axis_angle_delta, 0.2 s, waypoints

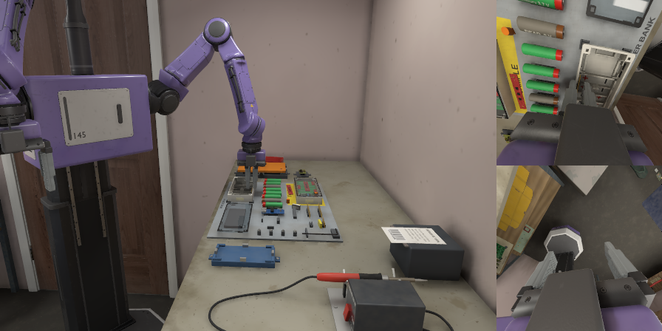R 415 -280 229, 0 0 -100, 0 -100 0, 94. L 328 423 45, 0 0 -100, -77 -64 0, 13. Base. Camera 1125 -410 439, -67 69 -27, 72 70 -1

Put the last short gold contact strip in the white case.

right position: 0.0 0.0 0.0
left position: 0.2 0.0 1.0; rotation: 0.28 -0.55 0.79 0.4
base: 0.0 0.0 0.0
